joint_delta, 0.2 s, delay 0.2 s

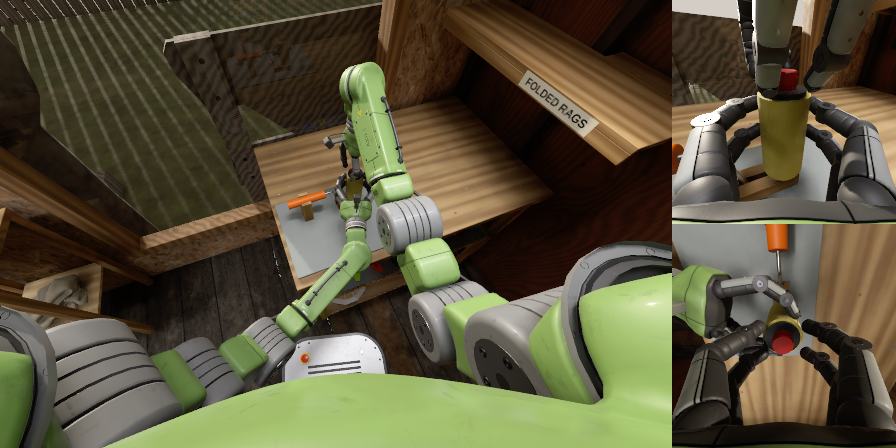R joints -9 21 56 36 118 150 113, 600 -112 946, -1 0 -100, 97 25 -1, 39, tips 19 -28 147, 18 28 147, -18 27 147, -18 -28 147. L joints -47 4 11 72 73 46 -6, 598 -117 892, 99 -12 0, -12 -99 0, 47, tips 19 31 146, 18 -32 146, -18 -32 146, -18 31 146. Torso joints 684. Base. Camera 99 -7 1513, 49 -5 -87, -10 -100 0

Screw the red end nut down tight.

R514533534379592387058497t500502500i500498500m500498500r500503500 L500511480502493501509485t500483495i500526493m500525492r500476493 T505
